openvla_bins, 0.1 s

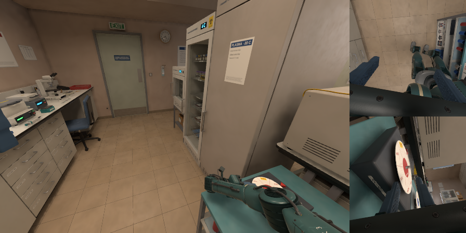R 381 357 596, 99 14 5, 15 -90 -41, 32. L -293 34 163, 0 91 41, 100 -1 1, 110. Base. Camera 651, 0 -91 -41

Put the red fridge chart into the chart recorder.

126 126 127 128 128 128 75 128 128 128 128 128 128 255 128 128 128
